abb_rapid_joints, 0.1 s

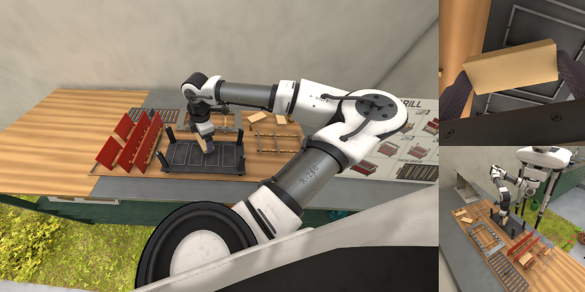R joints 75 108 -85 127 -73 83 -50, 613 -64 89, 1 -1 -100, -98 -19 0, 98. Torso joints 612. Base. Head -16 53. Camera 241 -20 536, 58 -17 -80, -28 -96 0
MoveAbsJ [75.2,108.3,-85.4,126.9,-73.3,82.9,-49.6], vmax, fine, tool0;
g_MoveTo 97.5;
Set_torso [612.4];
Set_base [0.0,0.0,0.0];
Set_head [-16.1,52.8];

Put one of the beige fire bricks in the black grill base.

MoveAbsJ [74.1,108.3,-84.4,130.3,-73.0,82.3,-27.5], vmax, fine, tool0;
g_MoveTo 86.0;
Set_base [-0.1,0.0,0.0];
Set_head [-15.9,52.7];
